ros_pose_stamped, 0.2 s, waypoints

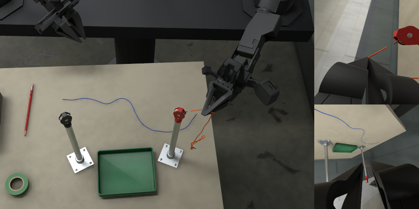R 327 -144 183, 56 68 -48, -79 61 -5, 14. L 629 170 341, 83 -55 6, 7 1 -100, 0. Camera 1031 22 1178, -45 4 -89, 1 100 4
right_pose: {position: {x: 0.3274, y: -0.1436, z: 0.1831}, orientation: {x: -0.390, y: 0.766, z: 0.205, w: 0.469}}
right_gripper: {position: 0.0137}
left_pose: {position: {x: 0.6292, y: 0.1698, z: 0.3414}, orientation: {x: -0.313, y: 0.612, z: -0.632, w: 0.359}}
left_gripper: {position: 0.0000}

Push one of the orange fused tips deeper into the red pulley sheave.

right_pose: {position: {x: 0.3274, y: -0.1435, z: 0.1831}, orientation: {x: -0.396, y: 0.765, z: 0.204, w: 0.464}}
left_pose: {position: {x: 0.6292, y: 0.1698, z: 0.3434}, orientation: {x: -0.314, y: 0.614, z: -0.629, w: 0.358}}
